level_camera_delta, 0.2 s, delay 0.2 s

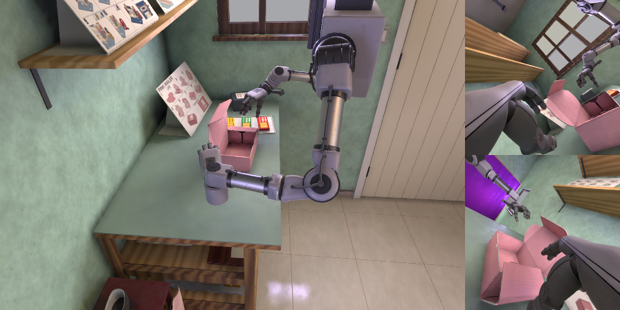R 62 713 1344, -37 87 -34, -63 -50 -59, 96, tips 15 -12 123, 26 106 124, 5 106 126, -11 39 70, -27 38 62. L -96 681 930, -13 61 78, 10 79 -60, 51, tips 15 -14 125, 24 -80 125, 5 -80 125, -14 -81 122, -35 -81 109. Base. Camera 1653, -2 58 81, 100 4 0

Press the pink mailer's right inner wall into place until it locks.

R503511501494483504490t500510501i499490501m500490500r500501496l500500498 L522509533490513501487t500493500i500506500m500506500r501507500l502510500 B500500500
